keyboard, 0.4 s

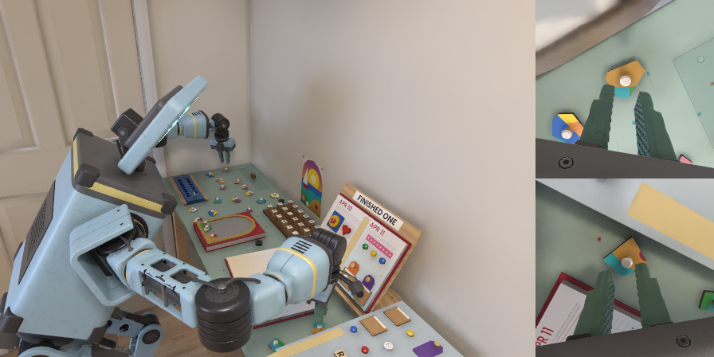R 141 716 722, 0 100 0, -43 0 -90, 21. L -203 708 1719, 6 98 19, 96 0 -29, 21. Base. Camera 769, 0 42 91, 100 -1 0

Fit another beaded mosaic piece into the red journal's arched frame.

L> d1 f9 w7 q1
